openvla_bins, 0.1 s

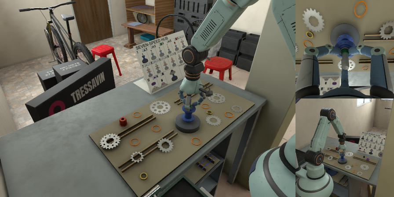R 187 36 880, 4 81 58, -99 11 -9, 24, tips 0 -20 132, 18 9 132, -17 10 132. Base. Camera 1490, -4 -81 -58

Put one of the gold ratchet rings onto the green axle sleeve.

128 127 127 128 128 128 46 128 128 128 128 128 128 128 128 128 128 128 128
